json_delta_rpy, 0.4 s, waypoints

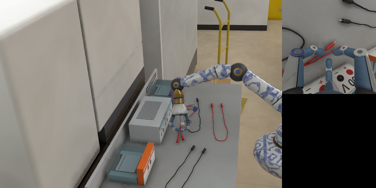R 612 51 38, -16 44 -88, 65 72 24, 24, tips 0 -21 133, 17 10 133, -17 10 132. Base. Camera 313 1602 1109, 28 -84 -47, -96 -28 -7

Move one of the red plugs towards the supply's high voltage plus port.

{"arm": {"position": {"x": -8.0, "y": 19.6, "z": -31.6}, "rotation": {"roll": -3.8, "pitch": -1.2, "yaw": 1.2}, "index": {"index_x": 0.1, "index_y": -0.4, "index_z": 0.0}, "middle": {"middle_x": -0.1, "middle_y": 0.0, "middle_z": -0.1}}}
